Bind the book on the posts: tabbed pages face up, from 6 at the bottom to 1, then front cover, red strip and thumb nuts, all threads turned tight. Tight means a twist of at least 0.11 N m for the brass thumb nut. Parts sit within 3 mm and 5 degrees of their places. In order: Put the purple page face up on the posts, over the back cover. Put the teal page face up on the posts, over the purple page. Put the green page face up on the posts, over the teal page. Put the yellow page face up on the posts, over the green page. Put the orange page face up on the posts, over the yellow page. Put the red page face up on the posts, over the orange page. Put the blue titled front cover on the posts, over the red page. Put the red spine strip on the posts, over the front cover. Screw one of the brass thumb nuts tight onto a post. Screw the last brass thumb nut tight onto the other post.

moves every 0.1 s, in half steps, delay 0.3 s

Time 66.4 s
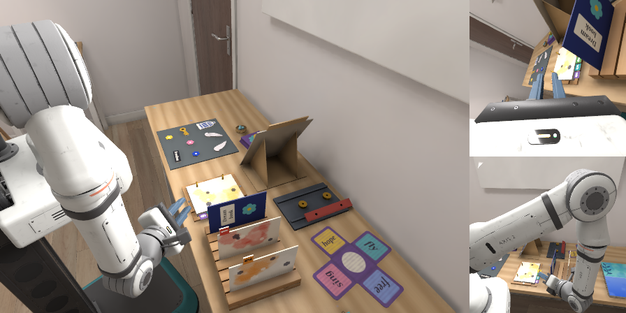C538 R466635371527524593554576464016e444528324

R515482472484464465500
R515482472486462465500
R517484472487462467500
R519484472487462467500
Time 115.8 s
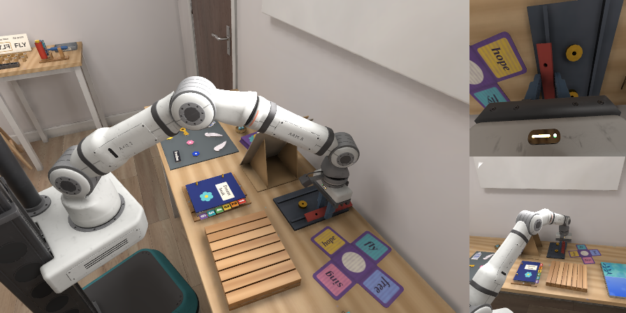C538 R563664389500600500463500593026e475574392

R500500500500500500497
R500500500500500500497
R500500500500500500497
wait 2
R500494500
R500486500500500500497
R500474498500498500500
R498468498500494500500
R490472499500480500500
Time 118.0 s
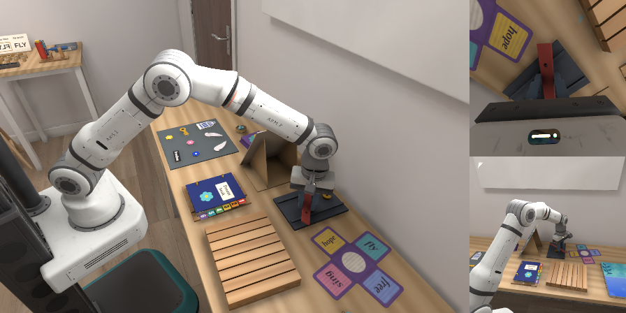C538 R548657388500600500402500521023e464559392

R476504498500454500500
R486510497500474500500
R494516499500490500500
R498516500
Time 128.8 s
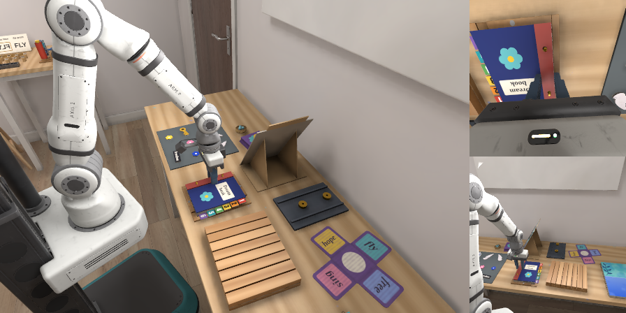C538 R478660421500600500461500592024e419531404

hold
R500500500500500500514
hold
R500498500
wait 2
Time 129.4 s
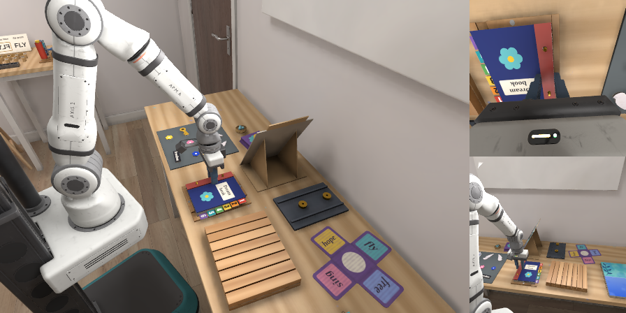C538 R479660421500600500462500592024e420531404

hold
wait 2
R500490500
R500478500
R500460500
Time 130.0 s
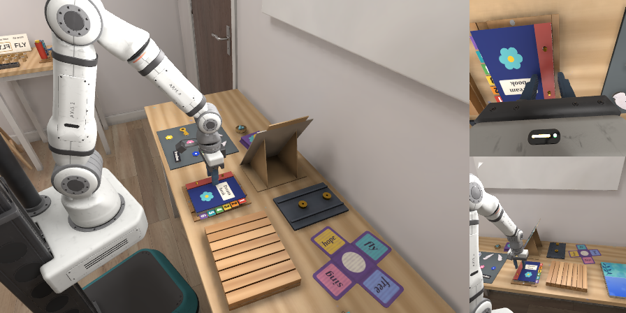C538 R479659421500600500462500592038e420531404

R500446500
R500436500
R500434500
R497440494500494500500
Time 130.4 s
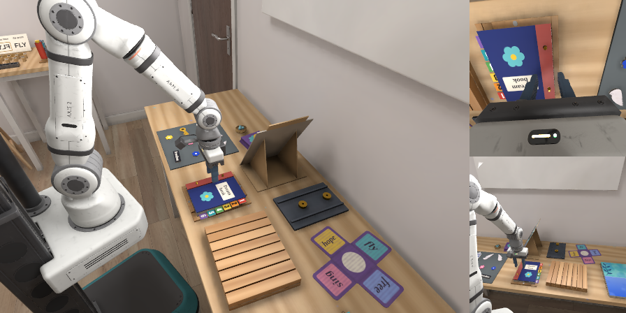C538 R479655421500600500462500592038e416530403

R497450488500484500500
R493472475500468500500
R492494463500452500500
R489512451500438500500
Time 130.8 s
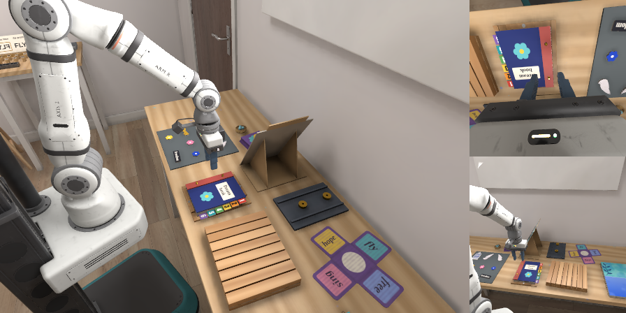C538 R479641421501600500460500592038e406527400

R486522445500430500500
R492526444498428500500
R503524449498432500500
R518522456498440500500
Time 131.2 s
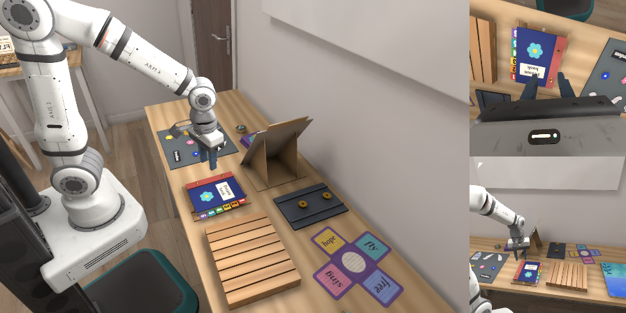C538 R477638413501600501432500573038e401527397

R532520463500446500500
R549516471500454500500
R566514477498462500500
R583510486498468500500
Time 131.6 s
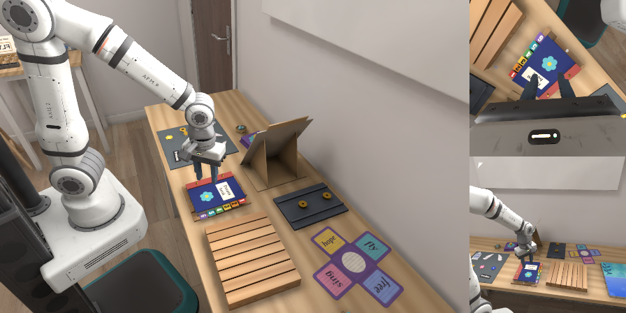C538 R477643402500600500405500531038e404527396

R596508492500474500500
R604508495500480498500
R606508495500482498500
R608506495500482498500
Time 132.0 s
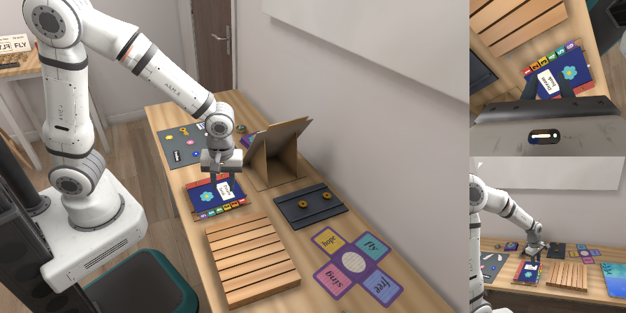C538 R491647397500600500400500501038e418530395

R608506497500482500500
R608506497500482500500
R606506497500482498500
R602506498500482498500
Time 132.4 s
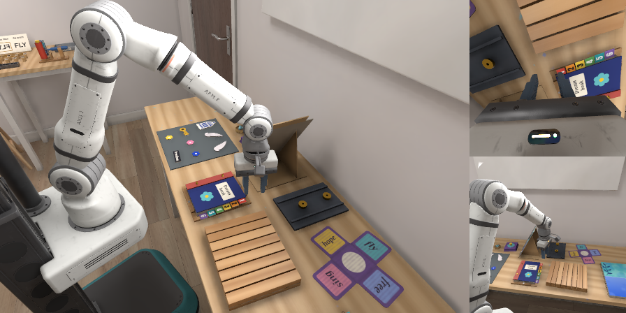C538 R514648396500600500401500486038e437538395

R594506498500484498500
R572504497500488498500
R544502498500492498500
R518500500
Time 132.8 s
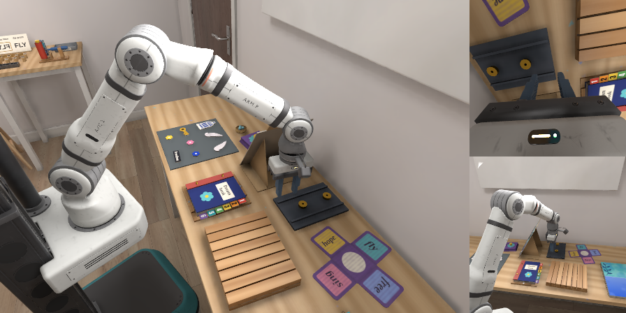C538 R537649395500600500404500472038e454549395

R506500501
R500500500500500500500
hold
R500500500500498500500
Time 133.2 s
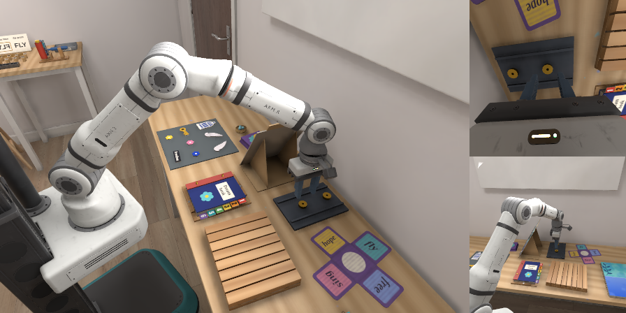C538 R548650395500600500406500466038e462556395

R500508500500492500500
R498518500500484500500
R498530500500474500500
R498538500500466500500
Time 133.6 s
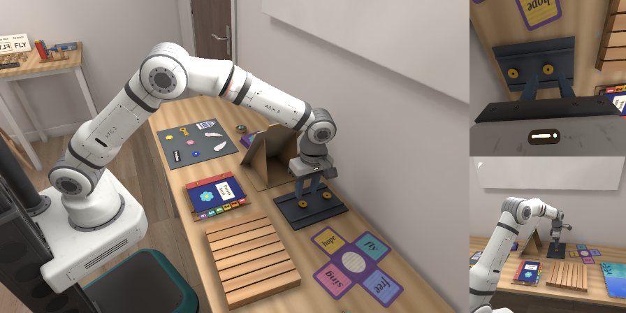C538 R548650395500600500406500465038e462557395

R500540500500472500500
R498536498500484502500
R498526498
R500516500500500500462
